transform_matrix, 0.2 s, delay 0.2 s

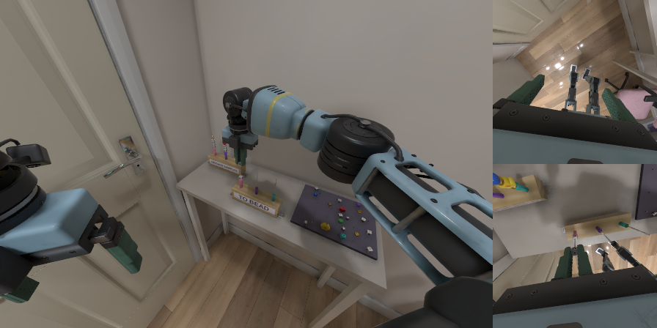R 666 -125 991, 0 0 -100, -68 -74 0, 11. L 329 159 1097, 0 0 -100, 0 -100 0, 110. Base. Camera 195 -23 1335, 78 -20 -60, -25 -97 0
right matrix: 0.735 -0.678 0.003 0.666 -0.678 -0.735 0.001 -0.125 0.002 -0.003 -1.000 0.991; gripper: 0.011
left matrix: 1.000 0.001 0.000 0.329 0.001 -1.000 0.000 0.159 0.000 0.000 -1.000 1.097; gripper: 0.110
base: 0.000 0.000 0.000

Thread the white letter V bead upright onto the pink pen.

right matrix: 0.736 -0.677 0.003 0.666 -0.677 -0.736 0.001 -0.124 0.002 -0.003 -1.000 0.987; gripper: 0.008
left matrix: 1.000 0.001 0.000 0.329 0.001 -1.000 0.000 0.160 0.000 0.000 -1.000 1.097
